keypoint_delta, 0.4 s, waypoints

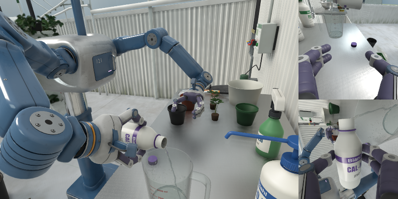R -44 247 358, 50 50 71, -23 86 -45, 48, tips 0 -33 145, 12 33 146, -12 33 146. L 116 330 634, -53 27 -80, -83 0 56, 73, tips 0 46 145, 12 -44 146, -12 -44 146. Camera 451, -3 39 92, 100 8 0

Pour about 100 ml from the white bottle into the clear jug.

R484505509513508482542477483t500527491i500478494m500478494 L501500499495498504502501498t500500500i500500500m500500500
